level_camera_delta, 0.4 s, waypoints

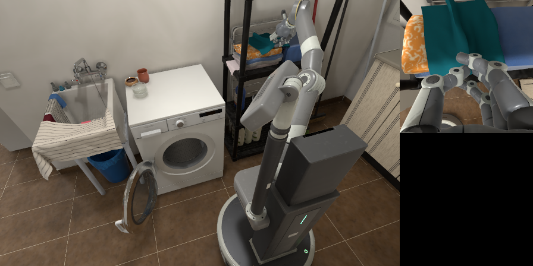R 442 569 1330, -10 77 63, 99 0 15, 0, tips 0 -4 173, 30 -10 171, 0 17 182, -30 -10 171. Camera 1677, -4 71 70, 100 6 0

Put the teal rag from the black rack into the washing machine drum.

R509457446494495499500t500521486i500499500m500470488r500499500
